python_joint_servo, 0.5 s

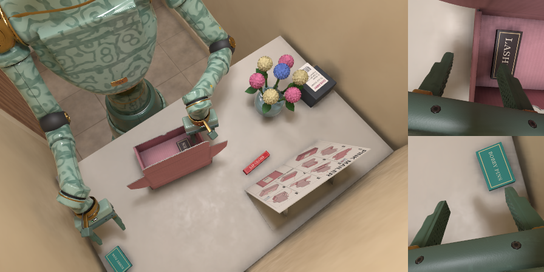R joints 31 1 -3 82 32 -90 21, 607 -209 109, 55 9 -83, 16 -99 0, 73. L joints 29 30 -36 113 82 -132 85, 428 197 120, 18 -1 -98, -12 -99 -2, 58. Torso joints 419. Base. Camera 786 55 1148, -33 13 -94, 41 91 -1
right.servo_j([0.537, 0.012, -0.060, 1.439, 0.563, -1.576, 0.373])
right.gripper.move(0.073)
left.servo_j([0.504, 0.518, -0.628, 1.969, 1.435, -2.303, 1.477])
left.gripper.move(0.058)
torso.move(0.419)
base.move(0.000, 0.000, 0.000)

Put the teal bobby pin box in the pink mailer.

right.servo_j([0.709, 0.042, -0.095, 1.101, 0.546, -1.355, 0.264])
right.gripper.move(0.110)
left.servo_j([0.513, 0.671, -0.519, 1.851, 1.519, -2.191, 0.896])
